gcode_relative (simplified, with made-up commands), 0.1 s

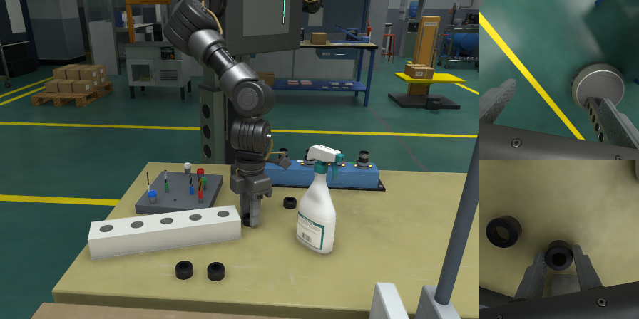R 582 -438 20, 0 0 -100, 99 -14 0, 34. L 375 510 441, 0 0 -100, 0 -100 0, 110. Base. Camera 1182 -933 503, -73 56 -39, 61 79 0

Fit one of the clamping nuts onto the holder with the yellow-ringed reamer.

T1 G91 G1 X-0.4 Y0.4 Z9.6 A0.0 B0.0 C0.0 S24.5
